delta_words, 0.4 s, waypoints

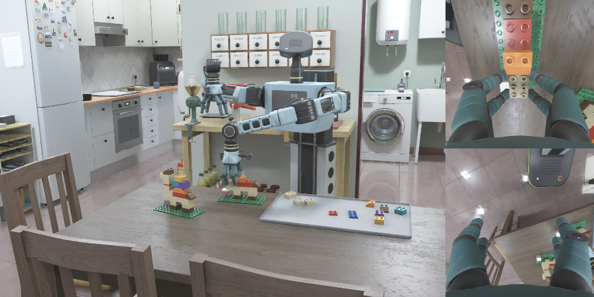R -49 276 2185, 0 100 0, 74 0 -67, 112, tips 19 -66 131, 19 66 131, -19 66 131, -19 -66 131. L 28 527 1819, 1 100 2, -33 2 -94, 24, tips 18 18 130, 19 -22 131, -19 -21 130, -19 19 130. Camera 609, 0 21 98, 100 2 0

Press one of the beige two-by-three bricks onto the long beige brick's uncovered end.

R right 0 tipaway 0t500500500i500500500m500500500r500500500 L right 0 tipaway 0 close 4t500501500i500498500m500498500r500501500
